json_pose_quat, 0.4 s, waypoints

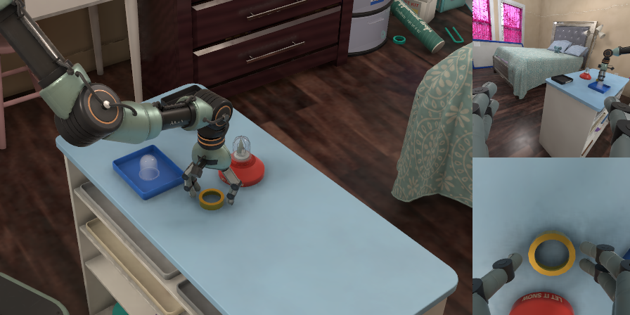R 361 -531 24, 0 0 -100, -13 99 0, 70, tips 0 -45 145, 12 43 146, -12 43 146. L 495 356 225, 39 -92 -7, -91 -39 9, 126, tips 0 75 145, 12 -74 147, -12 -74 147. Base. Camera -797 -1260 1201, 68 39 -62, 50 -86 1
{"right": {"position": [0.361, -0.531, 0.024], "rotation": [0.002, -0.068, 0.998, 0.001], "gripper": 0.070, "thumb": [0.000, -0.045, 0.145], "index": [0.012, 0.043, 0.146], "middle": [-0.012, 0.043, 0.146]}, "left": {"position": [0.495, 0.356, 0.225], "rotation": [0.401, 0.627, -0.377, 0.552], "gripper": 0.126, "thumb": [0.000, 0.075, 0.145], "index": [0.012, -0.074, 0.147], "middle": [-0.012, -0.074, 0.147]}, "base": [0.000, 0.000, 0.000]}

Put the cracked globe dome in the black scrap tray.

{"right": {"position": [0.391, -0.527, 0.098], "rotation": [0.094, 0.090, 0.991, -0.030], "gripper": 0.071, "thumb": [0.000, -0.044, 0.145]}}
